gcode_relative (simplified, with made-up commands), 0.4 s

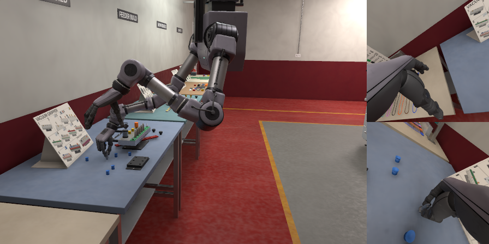R 580 -152 37, 0 0 -100, 72 69 0, 2, tips 15 33 125, 21 56 126, 5 44 74, -11 40 66, -27 38 59. L 498 375 335, 0 0 -100, -100 0 0, 96, tips 15 12 123, 26 -105 124, 5 -106 125, -16 -106 122, -40 -102 103. Base. Camera 343 1475 615, -11 -96 -24, -99 11 1

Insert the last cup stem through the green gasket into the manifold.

T1 G91 G1 X-0.3 Y-1.5 Z3.7 A0.0 B0.0 C0.0 S0.0
T1 M100 (thumb) 0.5 7.9 -2.6
T1 M100 (index) -1.2 -7.9 -2.7
T1 M100 (middle) 0.0 0.2 -3.5
T1 M100 (ring) -0.1 0.6 -4.8
T1 M100 (little) 0.0 0.0 -3.1
